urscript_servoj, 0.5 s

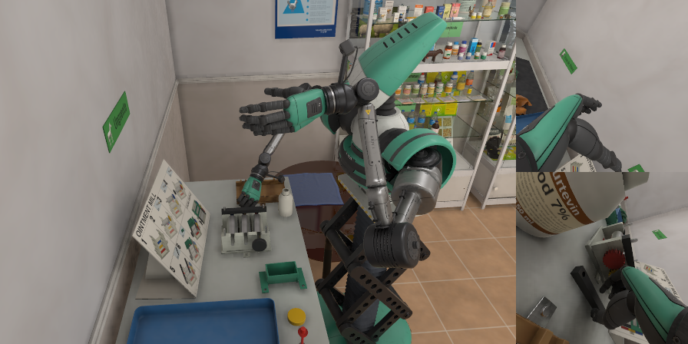R joints 9 80 -49 113 123 -7 -111, 401 -267 22, 58 -3 -82, 20 97 11, 19, tips 15 23 125, 15 71 126, 6 44 74, -10 40 66, -22 39 60. L joints 77 46 -16 127 43 -95 124, 459 194 672, 74 -66 -11, -66 -75 4, 96, tips 15 12 123, 21 -106 124, 4 -106 125, -13 -107 122, -28 -104 102. Torso joints 334. Base. Camera 667 940 986, -22 -81 -53, -96 28 -2
servoj([0.1585, 1.4048, -0.8504, 1.9736, 2.1481, -0.1220, -1.9425]) # right
rq_move(204) # right
set_thumb([0.015, 0.023, 0.125]) # right
set_index([0.015, 0.071, 0.126]) # right
set_middle([0.006, 0.044, 0.074]) # right
set_ring([-0.010, 0.040, 0.066]) # right
set_little([-0.022, 0.039, 0.060]) # right
servoj([1.3366, 0.7942, -0.2820, 2.2152, 0.7492, -1.6571, 2.1628]) # left
rq_move(0) # left
set_thumb([0.015, 0.012, 0.123]) # left
set_index([0.021, -0.106, 0.124]) # left
set_middle([0.004, -0.106, 0.125]) # left
set_ring([-0.013, -0.107, 0.122]) # left
set_little([-0.028, -0.104, 0.102]) # left
set_torso([0.334])
set_base([0.000, 0.000, 0.0000])

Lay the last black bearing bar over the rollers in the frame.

servoj([0.1591, 1.3817, -0.8533, 1.9526, 2.1366, -0.1266, -1.9468]) # right
rq_move(215) # right
set_thumb([0.015, 0.027, 0.125]) # right
set_index([0.015, 0.068, 0.126]) # right
set_little([-0.021, 0.039, 0.060]) # right
set_base([0.000, 0.000, -0.0001])
